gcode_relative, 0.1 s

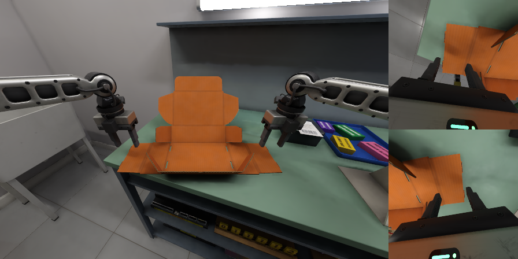R 486 -280 933, 0 6 -100, 7 -100 -6, 60. L 487 243 932, -1 -6 -100, -8 -100 6, 60. Base. Head 0 34. Camera 128 0 1239, 82 0 -57, 0 -100 0

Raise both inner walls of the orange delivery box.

T1 G91 G1 X-0.2 Y-0.5 Z-2.3 A0.1 B0.2 C0.2 S60.1
T2 G91 G1 X0.1 Y0.3 Z-2.2 A0.0 B-0.1 C-0.2 S60.1
